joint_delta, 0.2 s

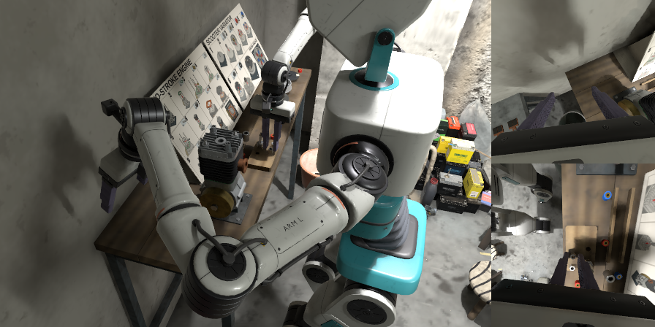R joints 113 44 -126 127 -87 65 -11, 346 -185 48, -1 0 -100, 100 -3 -1, 23. L joints 107 68 -88 110 -92 83 33, 508 318 230, 42 -7 -91, -18 -98 0, 93. Torso joints 346. Base. Camera 34 773 824, 29 -70 -65, -92 -39 0

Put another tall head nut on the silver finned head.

R482496492498477488510500 B500500500
